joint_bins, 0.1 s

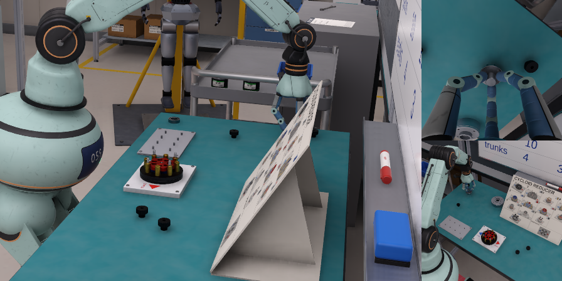R joints -21 44 78 -4 50 25, 537 218 43, 0 0 -100, 100 -2 0, 20, tips 0 -18 147, 16 9 147, -15 9 147. Torso joints 262. Base. Camera 662 -1606 656, -17 92 -34, 98 20 5

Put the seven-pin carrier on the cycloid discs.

128 129 127 128 128 128 4 128 126 128 126 127 128 128 128 128 128 128 128 128
